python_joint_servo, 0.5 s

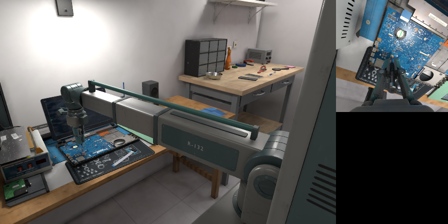R joints -12 92 157 159 -1 -90 165, 817 162 84, 4 0 -100, 46 -89 2, 9. Torso joints 543. Base. Camera -76 458 576, 67 -63 -38, -68 -73 1
arm.servo_j([-0.211, 1.606, 0.157, 0.159, -0.010, -1.566, 2.879])
arm.gripper.move(0.009)
torso.move(0.543)
base.move(0.000, 0.000, 0.000)

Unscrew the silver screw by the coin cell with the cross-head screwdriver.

arm.servo_j([-0.203, 1.598, 0.159, 0.161, 0.033, -1.576, 1.801])
arm.gripper.move(0.000)
